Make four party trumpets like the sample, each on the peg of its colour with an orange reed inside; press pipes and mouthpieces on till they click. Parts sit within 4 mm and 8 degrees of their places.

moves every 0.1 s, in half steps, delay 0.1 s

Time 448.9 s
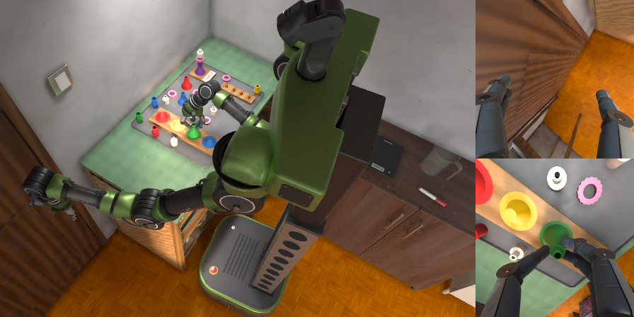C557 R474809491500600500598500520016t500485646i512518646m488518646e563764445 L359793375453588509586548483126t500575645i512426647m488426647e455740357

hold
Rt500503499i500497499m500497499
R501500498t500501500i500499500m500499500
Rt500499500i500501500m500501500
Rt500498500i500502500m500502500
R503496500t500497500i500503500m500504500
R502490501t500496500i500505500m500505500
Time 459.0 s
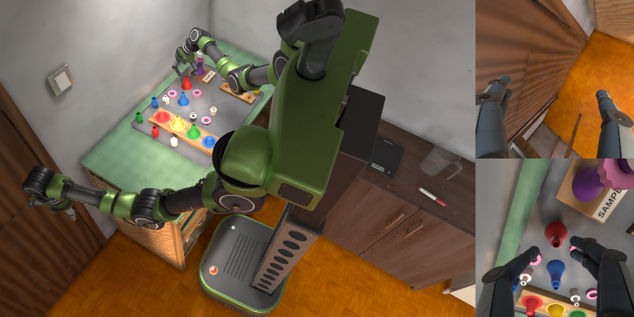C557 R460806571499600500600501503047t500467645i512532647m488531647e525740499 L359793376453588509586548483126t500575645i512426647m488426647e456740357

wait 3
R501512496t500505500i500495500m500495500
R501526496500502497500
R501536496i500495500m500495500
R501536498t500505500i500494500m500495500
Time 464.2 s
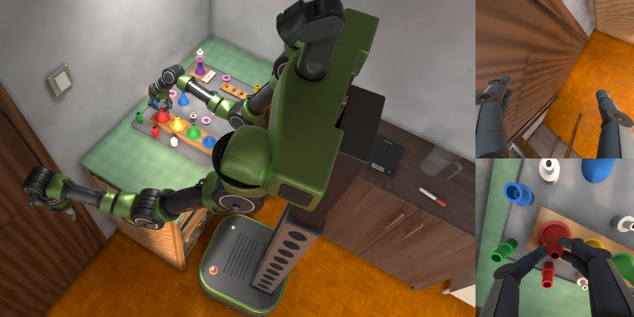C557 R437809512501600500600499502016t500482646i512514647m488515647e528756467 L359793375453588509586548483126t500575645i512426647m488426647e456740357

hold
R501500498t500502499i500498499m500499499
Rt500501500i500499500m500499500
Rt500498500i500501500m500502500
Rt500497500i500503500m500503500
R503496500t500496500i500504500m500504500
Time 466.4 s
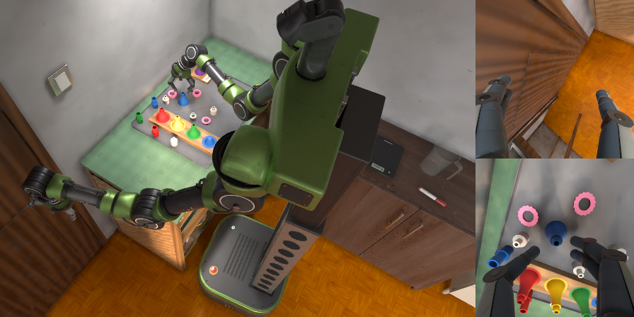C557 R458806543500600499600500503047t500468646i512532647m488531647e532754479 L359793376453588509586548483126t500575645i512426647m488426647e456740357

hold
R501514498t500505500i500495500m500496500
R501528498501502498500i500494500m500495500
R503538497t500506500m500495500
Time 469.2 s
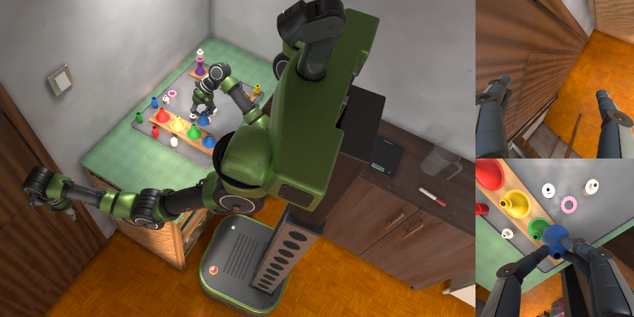C557 R487791492500600502588499547016t500484646i512517647m488517647e561764446 L359793375453588509586548483126t500575645i512426647m488426647e455740357

R545546425497476500500
R528554455497484500500
R514550478498490499500
R506532492498494499500
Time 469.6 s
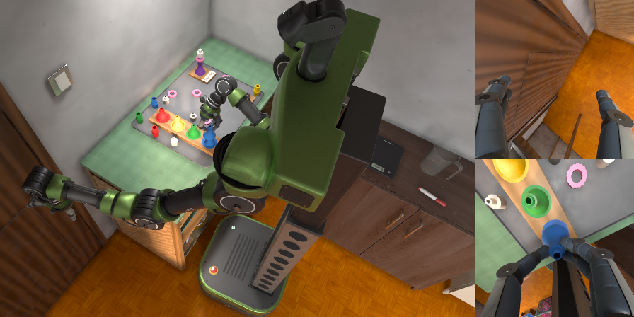C557 R494798480500600501582500558016t500484646i512517647m488517647e572762436 L359793375453588509586548483126t500575645i512426647m488426647e455740357

R503516500
hold
hold
hold
R503508500
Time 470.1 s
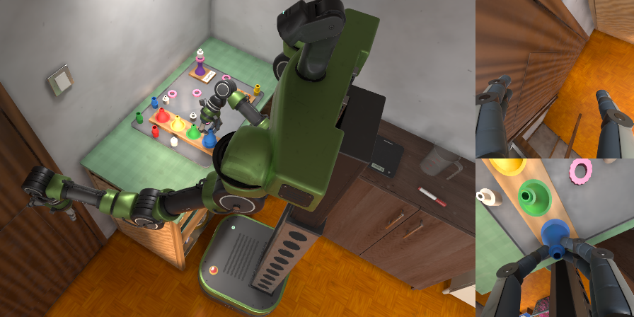C557 R494801480500600500580500560016t500484646i512517647m488517647e573762436 L359793375453588509586548483126t500575645i512426647m488426647e455740357

R501518498
R501528498
R501532498
R503530500
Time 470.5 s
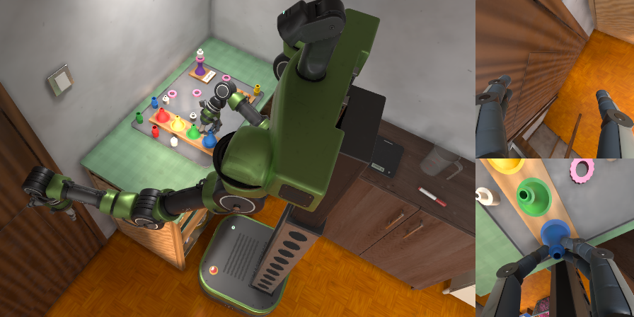C557 R494804480500600500580500559016t500484646i512517647m488517647e573762436 L359793375453588509586548483126t500575645i512426647m488426647e455740357

R503526500
hold
hold
hold
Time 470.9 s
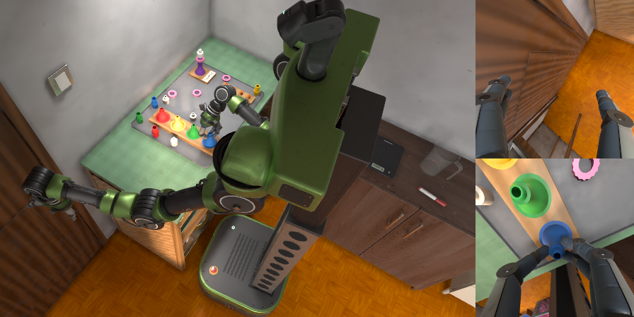C557 R494808480500600500580500559016t500484646i512517647m488517647e574762435 L359793375453588509586548483126t500575645i512426647m488426647e455740357

R503500500
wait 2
R501500498t500503499i500497499m500498499
R501502498t500499500i500499500m500499500
Rt500498500i500502500m500502500
Rt500497500i500503500m500503500
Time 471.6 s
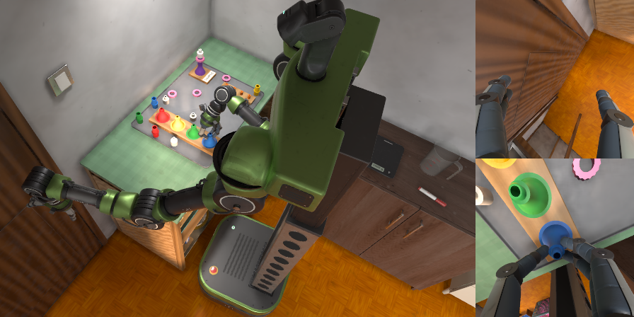C557 R494809480500600500580500559017t500483646i512517647m488517647e574762435 L359793375453588509586548483126t500575645i512426647m488426647e455740357

R502496501t500497500i500504500m500505500
R502490501t500492500i500507500m500508500
R502472501500502500500t500485499i500513499m500514500
R505456504500504500500t500487499i500511499m500510500
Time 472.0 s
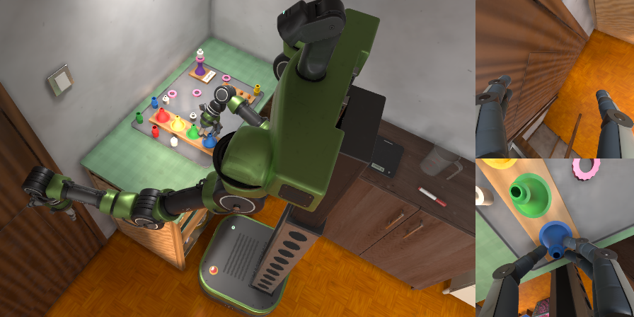C557 R494808480500600500580500559028t500478646i512523647m488523647e574762435 L359793375453588509586548483126t500575645i512426647m488426647e455740357

R516440519500510500500
R529434537500516500500t500497500i500503500
R545438564500522500500
R558452586500524500500
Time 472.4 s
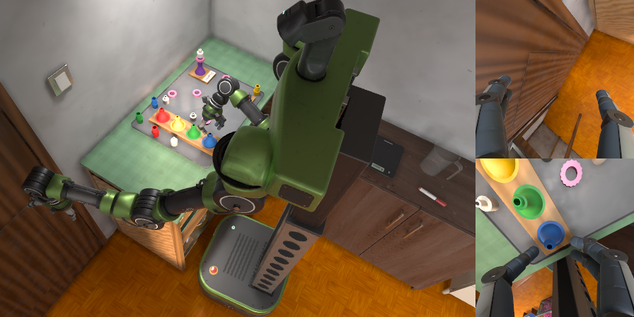C557 R497798484500600500584500554048t500467645i512532647m488532647e573762435 L359793375453588509586548483126t500575645i512426647m488426647e455740357

R569468601500526500500
R573482606500526500500
R576490609501526498500
R576498609501526498500
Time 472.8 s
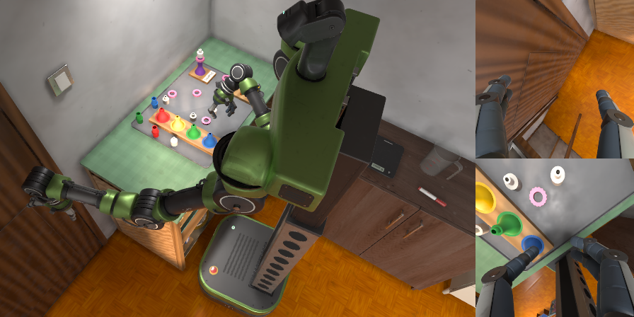C557 R508793501499600500591501541048t500467645i512532647m488532647e566763436 L359793375453588509586548483126t500575645i512426647m488426647e455740357

R576504609501526498500
R576508609501528498500
R576510609501528498500
R574514607501526498500
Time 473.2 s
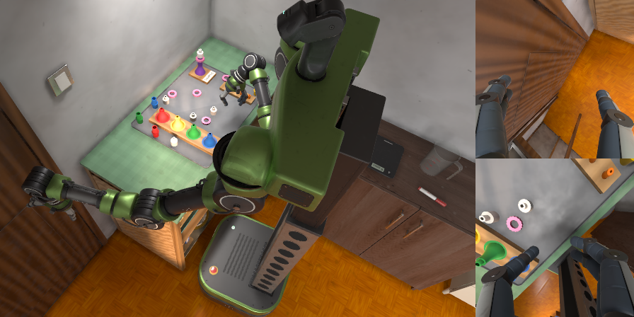C557 R520793519499600500597501525048t500467645i512532647m488532647e561764443 L359793375453588509586548483126t500575645i512426647m488426647e455740357

R574516607501526498500
R574520607501526498500
R574522607501526498500
R573524606501526498500
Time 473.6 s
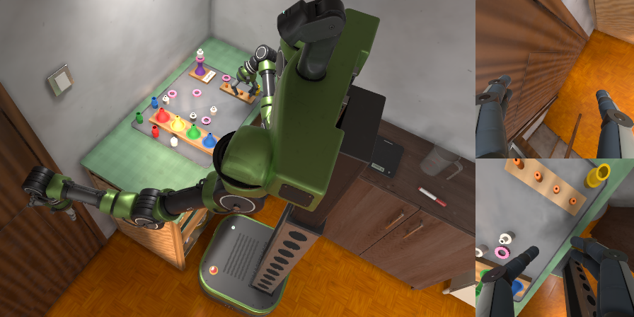C557 R533796538499600500600501510048t500467645i512532647m488532647e559763455 L359793376453588509586548483126t500575645i512426647m488426647e455740357

R572526603501528498500
R569528601501526498500
R564530591503524500500
R553530577503520500500
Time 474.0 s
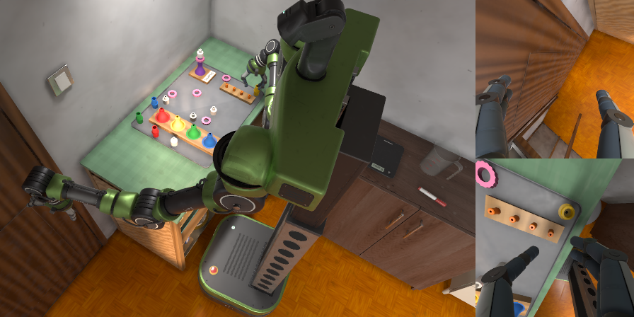C557 R545801556500600499600500494048t500467645i512532647m488532647e560761469 L359793376453588509586548483126t500575645i512426647m488426647e455740357

R538532554502516501500
R524530531500510500500
R512520513
R505508504501502498500
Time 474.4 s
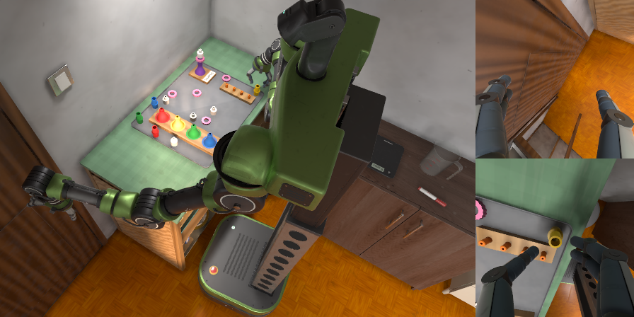C557 R551807565499600499599501485048t500467645i512532647m488532647e562759477 L359793376453588509586548483126t500575645i512426647m488426647e455740357

R501500498
hold
hold
hold
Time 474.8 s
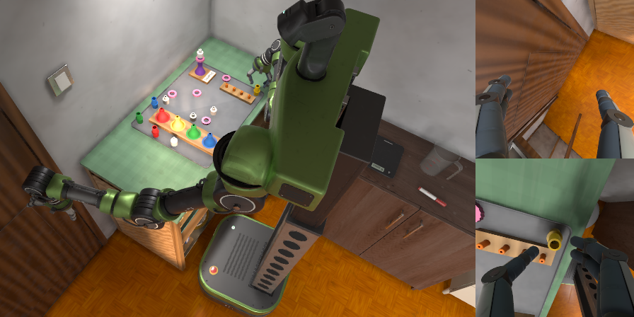C557 R552808565500600500599500485048t500467645i512532647m488532647e562759477 L359793376453588509586548483126t500575645i512426647m488426647e455740357

hold
R500498497
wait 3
R498516499t500504500i500496500m500496500
R497532500t500505500i500495500m500495500
R498544499t500505500i500495500m500495500
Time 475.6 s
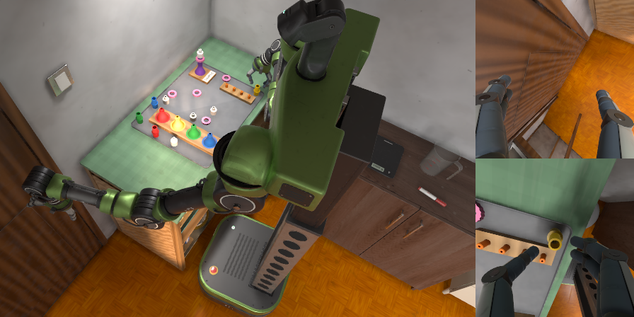C557 R551808565500600500599500485047t500467646i512532647m488531647e562759477 L359793376453588509586548483126t500575645i512426647m488426647e455740357

R498542499t500505500i500495500m500495500
R500534497t500505500i500495500m500495500
R501524498t500505500i500495500m500495500
Rt500505500i500495500m500495500
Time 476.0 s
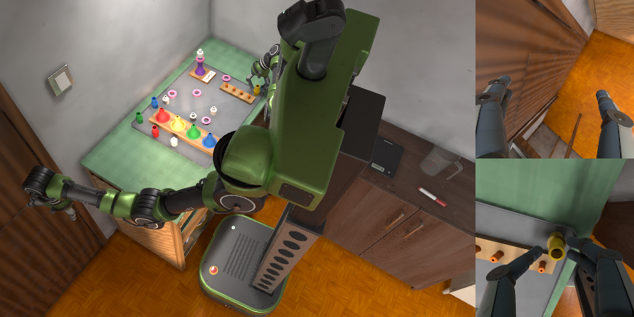C557 R551815565500600500599500485035t500474646i512525647m488525647e562759477 L359793376453588509586548483126t500575645i512426647m488426647e455740357

R501504498t500505500i500495500m500495500
Rt500505500i500495500m500495500
Rt500505500i500495500m500495500
R501496498t500505500i500495500m500495500
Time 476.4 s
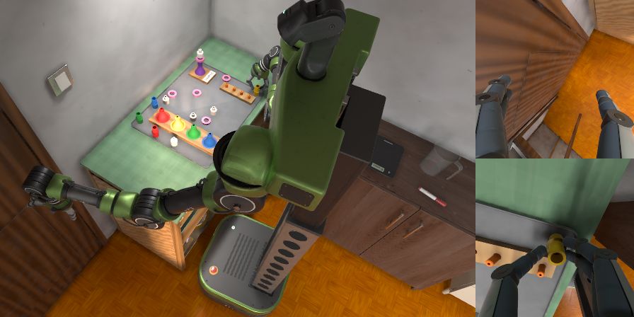C557 R551817565500600500599500485023t500479646i512520647m488519647e562759477 L359793376453588509586548483126t500575645i512426647m488426647e455740357

R501492498t500505500i500495500m500495500
R498474496t500502499i500498499m500498499
R492454491502498501500t500504498i500497498m500496498
R468434476
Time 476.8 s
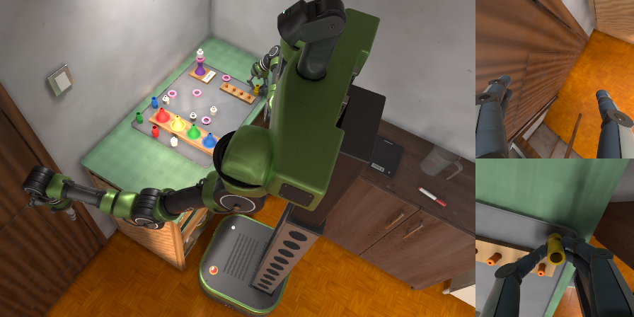C557 R551816565500600500599500485018t500482646i512517647m488517648e562759477 L359793376453588509586548483126t500575645i512426647m488426647e455740357

R444424458500498500500t500506498i500495498m500495498
R420426443500498500500t500505499
R404434431500496500500
R395448426
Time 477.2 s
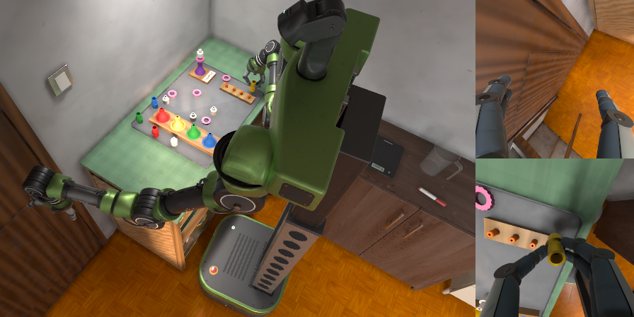C557 R542804560500600500599500486018t500483645i512518647m488517647e560761472 L359793376453588509586548483126t500575645i512426647m488426647e455740357

R392456424
R390466422499498502500
R390470422499496502500
R389474421
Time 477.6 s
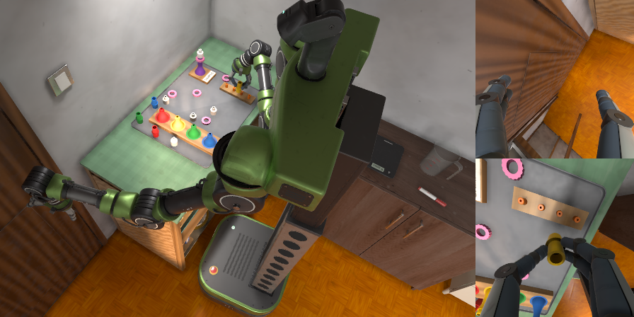C557 R524796547500600501599500488018t500483646i512518647m488517647e557762463 L359793376453588509586548483126t500575645i512426647m488426647e455740357

R389476421
R386480421499498502500
R387484423499496502500
R386486421
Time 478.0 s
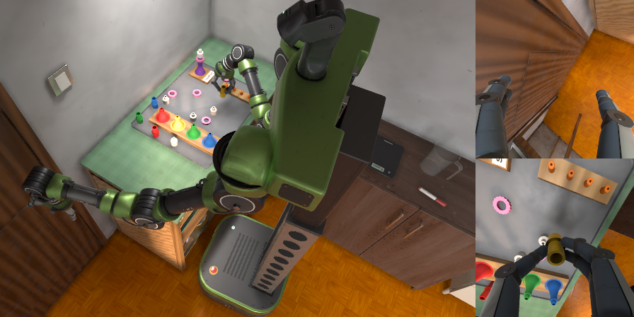C557 R504792534500600500599500489018t500483646i512518647m488517647e555763457 L359793376453588509586548483126t500575645i512426647m488426647e455740357

R387488420
R387490420499498502500
R389492421500496503500
R387496423
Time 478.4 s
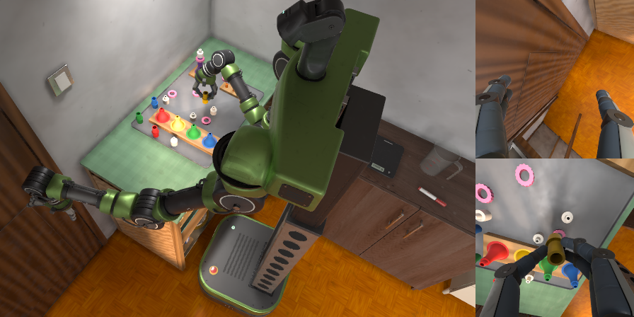C557 R484790520501600500600499491018t500483646i512518647m488517647e553763456 L359793376453588509586548483126t500575645i512426647m488426647e456740357

R389500424
R398504429500498500500
R413508439
R438516455499498502500
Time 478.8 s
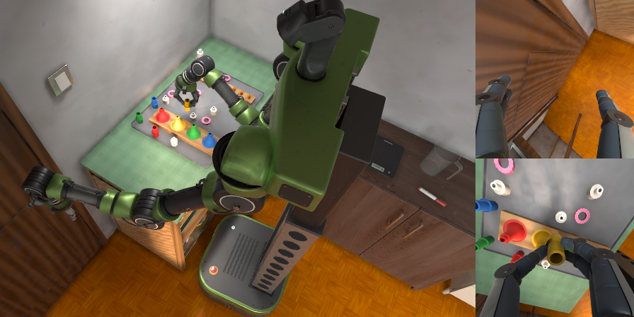C557 R464790508500600500600500493018t500483646i512518647m488517647e547762457 L359793375453588509586548483126t500575645i512426647m488426647e456740357

R464520472
R483516486
hold
hold
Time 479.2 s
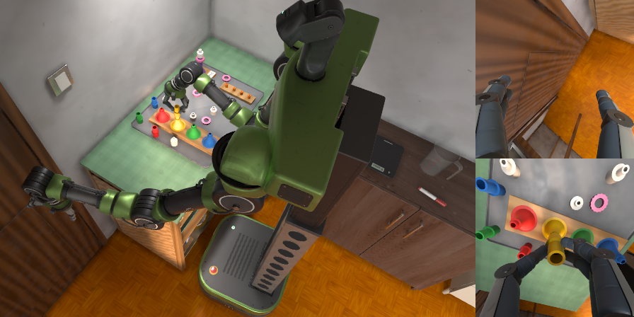C557 R456793502500600500600500493018t500483646i512518647m488517647e544762457 L359793375453588509586548483126t500575645i512426647m488426647e456740357

hold
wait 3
R504500501
hold
hold
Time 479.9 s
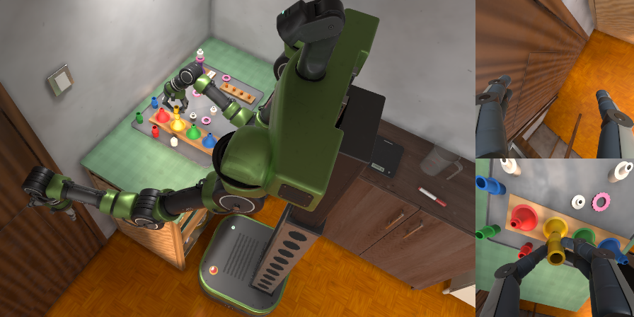C557 R455794501500600500600500494018t500483646i512518647m488517647e544762457 L359793375453588509586548483126t500575645i512426647m488426647e456740357

hold
R503500500
R503504500
R504512498
R503518500
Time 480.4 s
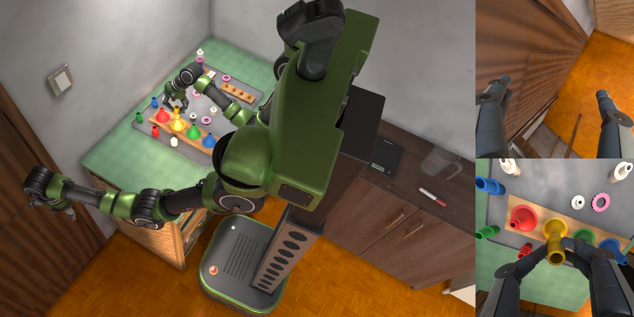C557 R456794502500600500600500494018t500483646i512518647m488517647e544762457 L359793375453588509586548483126t500575645i512426647m488426647e456740357

R502522501
R499524502
R500524500
R501524498
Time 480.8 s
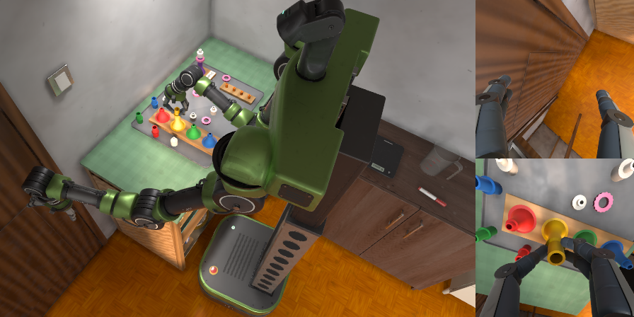C557 R456798502500600500600500494018t500483646i512518647m488517647e545762456 L359793375453588509586548483126t500575645i512426647m488426647e456740357

R503524500
R503524500
R503514500
R503506500
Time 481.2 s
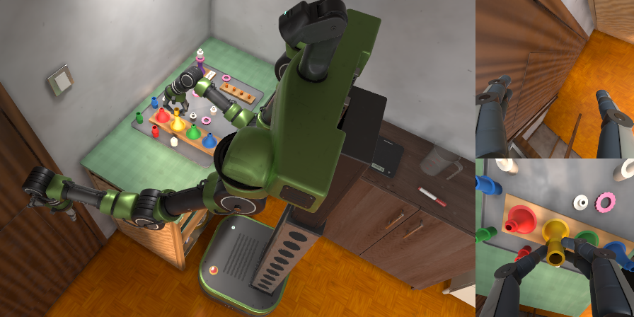C557 R455799502499600500600501493018t500483645i512518646m488517646e545762456 L360793375453588509586548484126t500575645i512426647m488426647e455740357

R503502500
R504498498
R504496498
hold
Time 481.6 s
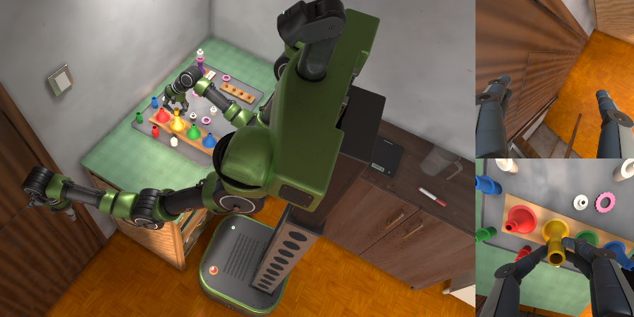C557 R455798502500600500600500494018t500483645i512518646m488518647e545762456 L359794375453588509586548483126t500575645i512426647m488426647e455740357

hold
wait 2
Rt500504499i500496499m500496499
R502496501t500501500i500499500m500499500
Rt500499500i500501500m500501500
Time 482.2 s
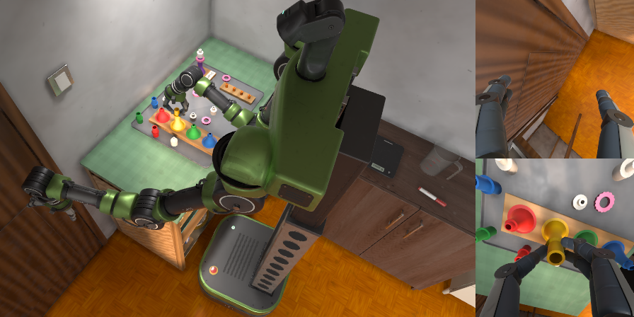C557 R456798502500600500600500494018t500483646i512518647m488517647e545762456 L359793375453588509586548483126t500575645i512426647m488426647e456740357

Rt500498500i500502500m500502500
R501494498t500496500i500504500m500504500
R501488498t500495500i500505500m500505500
R501474498t500488500i500512500m500511500
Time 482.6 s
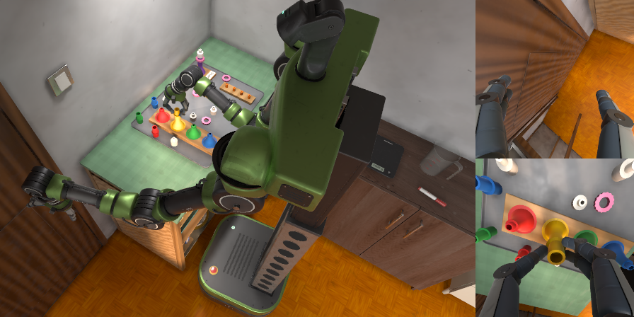C557 R456798502500600500600500494022t500481646i512520647m488519647e545762456 L359793375453588509586548483126t500575645i512426647m488426647e456740357

R500456500t500488500m500511500
R492438501
R480428502
R454438505
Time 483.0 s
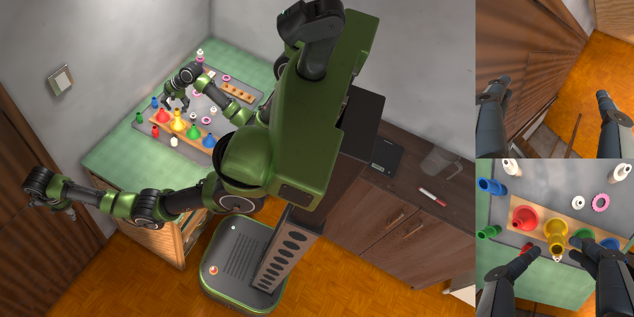C557 R455791502500600500600500494045t500469646i512531647m488530647e543762457 L359793375453588509586548483126t500575645i512426647m488426647e456740357

R428460510
R405494514
R391520515
R386540514
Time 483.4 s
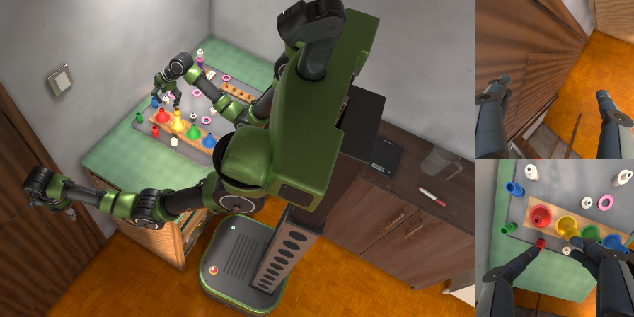C557 R444784503500600500600500493048t500467646i512532647m488532647e533758462 L359793375453588509586548483126t500575645i512426647m488426647e456740357

R389552513502498501500
R395562513
R400568512
R413570510
